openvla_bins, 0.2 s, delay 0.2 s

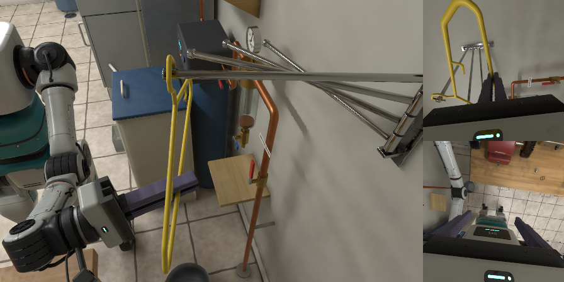R -591 -114 488, 1 68 73, -97 17 -15, 128. L -38 71 519, 91 -34 24, 6 68 73, 6. Camera 1687, 0 -68 -73

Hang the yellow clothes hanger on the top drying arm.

128 128 128 128 128 128 255 151 129 128 128 128 127 0
